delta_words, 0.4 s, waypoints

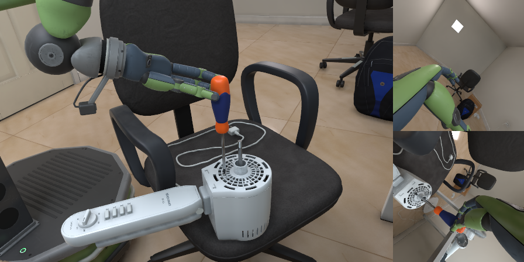R 3 214 484, 90 23 -36, 29 27 92, 23, tips 25 48 145, 23 87 145, 5 84 146. L -294 -27 1281, 96 27 -11, -15 12 -98, 118, tips 15 27 141, 23 -110 144, 6 -110 144. Camera 987, -5 52 86, 100 10 0

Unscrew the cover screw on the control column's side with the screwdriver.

R right 2 down 8 near 3 ccw 13 close 15t502537487i500478497m501484496 L right 0
